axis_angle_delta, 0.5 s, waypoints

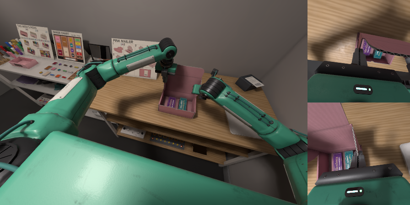R 632 -126 170, 64 1 -77, 2 -100 0, 2. L 647 90 203, 14 0 -99, -1 -100 0, 2. Base. Camera 130 20 638, 60 16 -79, 27 -96 0

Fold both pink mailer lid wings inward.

right position: -3.2 0.2 -3.3; rotation: 0.02 -0.99 -0.11 22.4; gripper: 0.0
left position: -4.6 -0.2 -3.2; rotation: -0.03 -0.99 0.12 22.1; gripper: 0.0
base: 0.0 0.0 0.0
